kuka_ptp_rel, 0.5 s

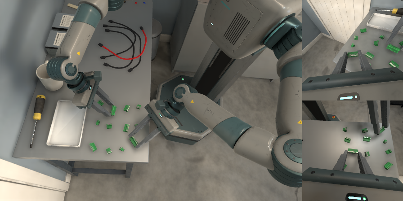R joints 89 12 -102 53 -54 84 -100, 684 -13 34, -35 35 -87, 70 72 0, 40. L joints 97 35 -118 125 31 -75 108, 662 157 36, 73 0 -68, 0 -100 0, 40. Torso joints 661. Camera 813 316 784, -35 -32 -88, -82 57 12

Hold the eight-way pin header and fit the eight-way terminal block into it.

R: PTP_REL {A1 -0.53, A2 -7.56, A3 -0.04, A4 -18.14, A5 -0.71, A6 10.62, A7 -15.08}
R: GRIP(30.2)
L: PTP_REL {A1 2.64, A2 -5.20, A3 -0.97, A4 -4.46, A5 0.39, A6 19.35, A7 -14.31}
L: GRIP(0.2)
SET_torso({t1 -1.8})
